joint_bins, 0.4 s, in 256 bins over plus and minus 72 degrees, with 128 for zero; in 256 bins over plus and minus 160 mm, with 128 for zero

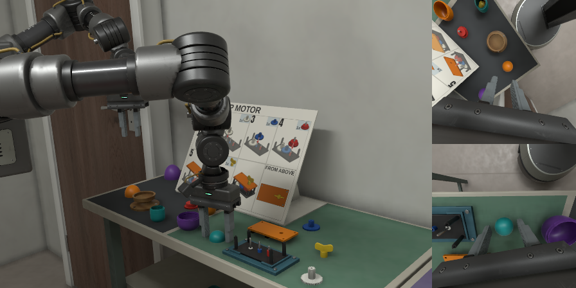R joints 97 39 -123 105 -61 -2 129, 493 -304 814, 0 0 -100, -43 90 0, 55. L joints 119 14 -111 115 -66 19 -119, 451 99 1001, 0 0 -100, -77 64 0, 29. Torso joints 706. Camera 1 -1177 1271, 48 84 -23, 86 -51 -6

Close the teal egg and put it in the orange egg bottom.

128 128 128 128 128 128 128 78 128 128 128 128 128 128 128 68 128
